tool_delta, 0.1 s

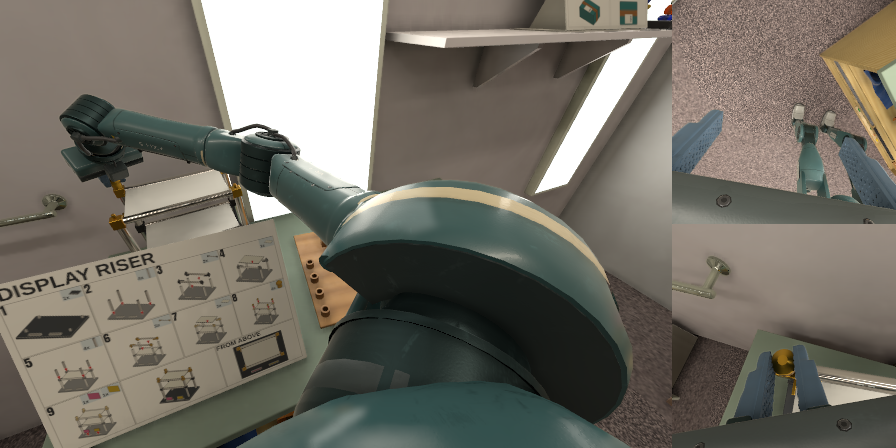R -500 289 530, -52 74 43, 62 -2 78, 19. L -495 271 -222, 0 100 0, 44 0 90, 110. Base. Head -64 38. Camera 571, 0 62 78, 100 0 0

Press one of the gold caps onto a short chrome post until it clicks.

R500500501500498500514 L501500500 B500500500
